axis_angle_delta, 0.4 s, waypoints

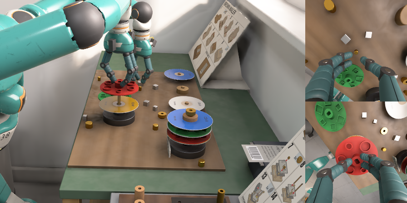R 414 159 139, 2 0 -100, 95 -33 2, 18, tips 0 -18 145, 12 17 146, -12 18 146. L 454 381 61, 0 0 -100, 80 -60 0, 18, tips 0 19 146, 12 -17 147, -12 -17 147. Base. Camera 571 -882 567, -5 90 -43, 100 7 5

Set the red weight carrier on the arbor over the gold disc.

right position: 0.0 0.0 -1.0; gripper: 0.3; thumb: 0.0 1.3 -0.5; index: 0.0 -0.9 -0.3; middle: 0.0 -1.1 -0.4
left position: 0.0 0.0 0.0; gripper: 1.8; thumb: 0.0 0.0 0.0; index: 0.0 0.0 0.0; middle: 0.0 0.0 0.0
base: 0.0 0.0 0.0
